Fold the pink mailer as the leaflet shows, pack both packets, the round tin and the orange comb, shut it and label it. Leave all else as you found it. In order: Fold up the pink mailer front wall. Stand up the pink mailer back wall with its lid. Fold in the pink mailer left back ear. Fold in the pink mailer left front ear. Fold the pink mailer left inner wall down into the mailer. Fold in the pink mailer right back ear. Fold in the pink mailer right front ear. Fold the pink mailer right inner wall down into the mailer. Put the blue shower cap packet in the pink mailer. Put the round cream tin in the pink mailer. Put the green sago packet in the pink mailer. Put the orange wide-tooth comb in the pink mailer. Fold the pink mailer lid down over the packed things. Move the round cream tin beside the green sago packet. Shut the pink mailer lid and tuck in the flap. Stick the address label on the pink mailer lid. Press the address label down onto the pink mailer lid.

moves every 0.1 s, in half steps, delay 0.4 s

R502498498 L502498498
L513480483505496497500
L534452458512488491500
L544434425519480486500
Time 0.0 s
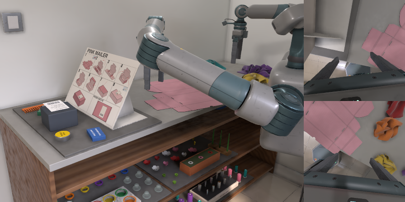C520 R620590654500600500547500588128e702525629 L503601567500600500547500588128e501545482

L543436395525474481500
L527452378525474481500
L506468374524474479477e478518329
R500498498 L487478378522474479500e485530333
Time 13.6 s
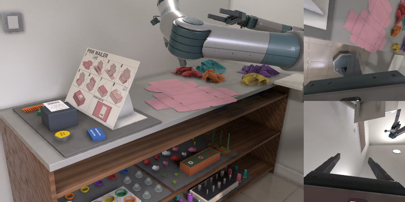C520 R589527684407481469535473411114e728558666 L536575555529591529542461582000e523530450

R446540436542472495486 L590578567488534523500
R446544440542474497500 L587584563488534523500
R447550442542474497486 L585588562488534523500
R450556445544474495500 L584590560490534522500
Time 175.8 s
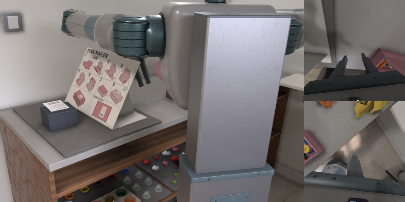C520 R648595631500600500599500487000e683523553 L493612604533591476552503585058e422531551

R498468498e495474507 L500470498e507468505
R498450498e493456508 L499452496e507452505
R497434496e493446508 L499438496e505446503
R497436496e495446507 L499438496e505446503
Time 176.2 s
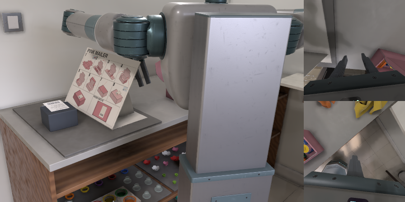C520 R648595631500600500599500487000e683523553 L493612604533591476552504585058e422531552

R497436496e495444507 L497436496e505446503
R500436498e495442507 L497438496e505444503
R500436498e495440507 L498436498e505444503
R499434496e495438507 L500438498e505442503
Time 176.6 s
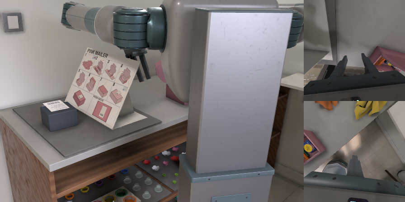C520 R648587631500600500599500487000e683517553 L493604604533591476552503585058e422524552

R499436496e495440507 L499438496e505442505
R497438496e493440508 L499438496e505442505
R497438496e493442508 L497440496e505444503
R497444496e493446508 L498444498e505450505
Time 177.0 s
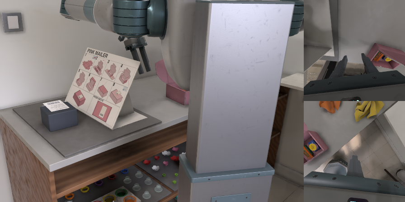C520 R648577632500600500599500487000e683507553 L493594604533591476552503585058e422515551

R498452498e493450508 L498454498e507454505
R498466498e493460508 L500466498e507466505
R500480498 L499482496
hold
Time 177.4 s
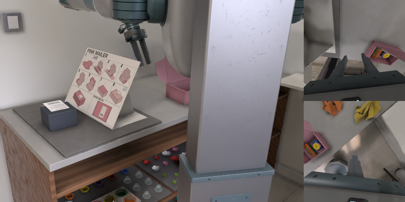C520 R648568631500600500599500487000e683498553 L493585604533591476552503585058e422505551

hold
hold
B500499501
B501494506
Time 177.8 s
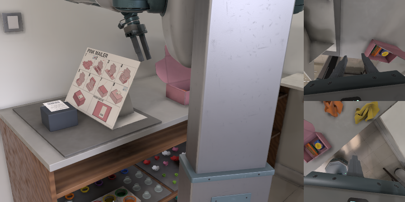C520 R648563631500600500599500487000e683491553 L493580604533591476552504585058e422498552

R497496496 B502486513
B504477520
B505469526
B506462532
B507456538
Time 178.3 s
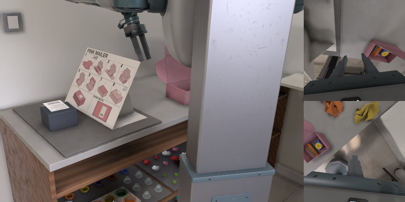C520 R648562632500600500599500488000e683490554 L493580603533591476551503586058e422498551

B509450544
B511445549
B512441553
B512438555
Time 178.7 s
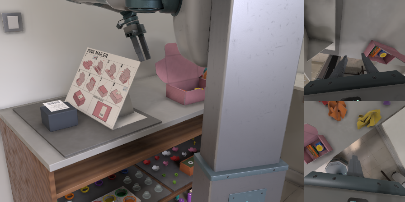C520 R646562643501600500600500495000e687490568 L493580603535591479545503589058e427498546

B512435558
B513433559
B513432560
B513432560
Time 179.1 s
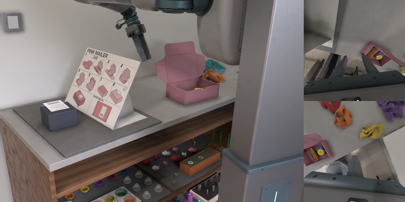C520 R640562664500600500600500509000e691490595 L495580603537591484532503595058e437498537

B513434559
B513436557
B512440554
B511444550
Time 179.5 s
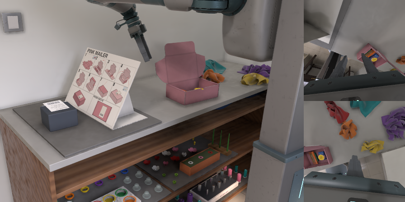C520 R630562688500600500597500526000e692490629 L497580603540591491515503599058e451498528

B509449546
B508454541
B507460535
B506467529
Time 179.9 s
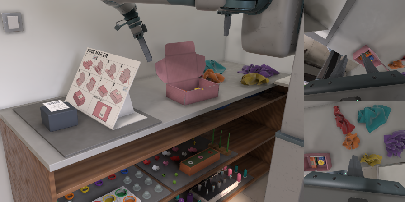C520 R615563710500600500591500542000e686490661 L499580604540591497499504600058e466498522

B504474522
B502482516
B501491508
hold
